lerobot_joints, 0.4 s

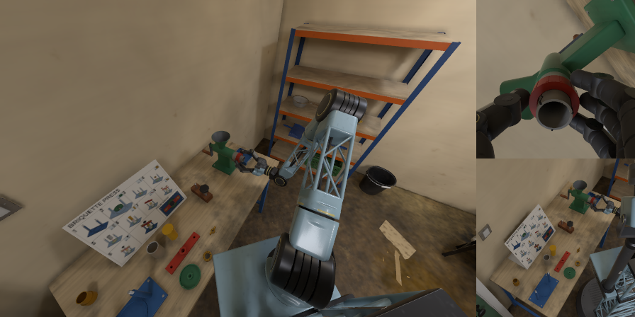R joints 40 57 16 126 -73 -78 -142, 689 -11 968, 73 68 0, -47 50 -73, 60, tips 0 -43 176, 30 25 176, 0 40 179, -30 28 177. Torso joints 542. Camera 18 182 1694, 67 -17 -72, -25 -97 0
{"j1.pos": 39.7, "j2.pos": 57.0, "j3.pos": 15.5, "j4.pos": 125.6, "j5.pos": -73.5, "j6.pos": -77.7, "j7.pos": -141.7, "grip.pos": 40, "thumb_x.pos": 0.0, "thumb_y.pos": -43.3, "thumb_z.pos": 176.1, "index_x.pos": 30.3, "index_y.pos": 25.5, "index_z.pos": 176.1, "middle_x.pos": 0.0, "middle_y.pos": 40.3, "middle_z.pos": 178.8, "ring_x.pos": -30.3, "ring_y.pos": 27.8, "ring_z.pos": 177.0, "t1.pos": 541.9}

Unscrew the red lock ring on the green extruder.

{"j1.pos": 38.0, "j2.pos": 56.5, "j3.pos": 13.7, "j4.pos": 125.4, "j5.pos": -72.9, "j6.pos": -79.2, "j7.pos": -164.5, "grip.pos": 50, "thumb_x.pos": 0.0, "thumb_y.pos": -50.5, "thumb_z.pos": 175.8, "index_x.pos": 30.3, "index_y.pos": 45.5, "index_z.pos": 177.7, "middle_x.pos": 0.0, "middle_y.pos": 46.7, "middle_z.pos": 178.4, "ring_x.pos": -30.3, "ring_y.pos": 46.8, "ring_z.pos": 178.0, "t1.pos": 541.2}
